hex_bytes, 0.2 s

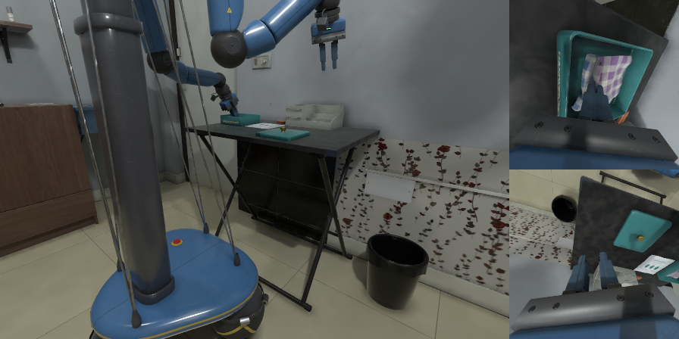R 238 -78 842, 21 92 32, -96 14 25, 22. L -103 139 1376, 35 84 42, 53 -55 65, 3. Base. Camera 922, 0 31 95, 100 0 0

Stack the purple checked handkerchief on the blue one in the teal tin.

800800800800800800C357FC7F47EF81F7FC7FCD58800800800
